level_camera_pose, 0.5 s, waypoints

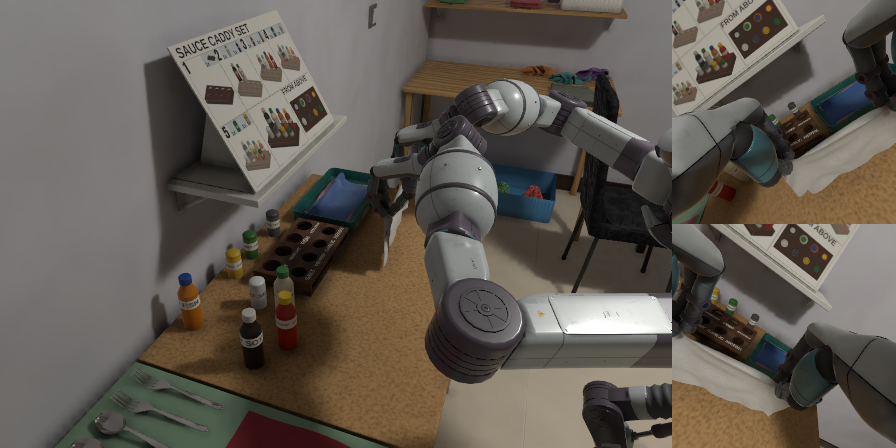R 181 592 1187, -18 98 7, -92 -19 35, 0, tips 21 40 152, 30 55 152, 6 54 151. L 114 594 1011, -17 98 6, 92 18 -34, 0, tips 21 -40 151, 31 -55 152, 7 -54 151. Base. Camera 768, 0 53 85, 100 0 0
R545648547482598507408481535000t500500500i500500500m500500500 L529649503483598506592518466000t500500500i500500500m500500500 B500500500

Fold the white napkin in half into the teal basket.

R550648567479597508409477535000t503521493i498488494m500497498 L533649523480598508592522466000t503481494i498513493m500503498
